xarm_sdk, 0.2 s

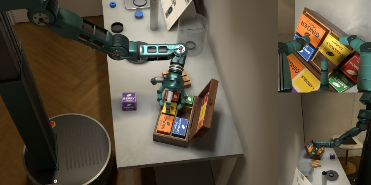R 530 -261 897, -22 -45 -86, 38 78 -50, 71, tips 0 -44 152, 38 22 152, -38 22 152. Base. Camera 234 -1182 2253, 11 60 -79, 98 -19 -1
arm.set_servo_cartesian([529.6, -260.5, 897.1, -149.8, 0.3, 154.1])
arm.set_gripper_position(410)
arm.move_thumb(0.0, -43.7, 152.4)
arm.move_index(38.2, 22.0, 152.2)
arm.move_middle(-38.2, 22.1, 152.0)
base.move(0.0, 0.0, 0.0)

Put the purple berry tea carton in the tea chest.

arm.set_servo_cartesian([527.1, -259.7, 912.8, -152.0, 0.8, 155.6])
arm.set_gripper_position(428)
arm.move_thumb(0.0, -46.7, 152.4)
arm.move_index(41.2, 23.0, 152.2)
arm.move_middle(-40.2, 23.1, 152.0)
base.move(-0.2, 0.0, 0.0)
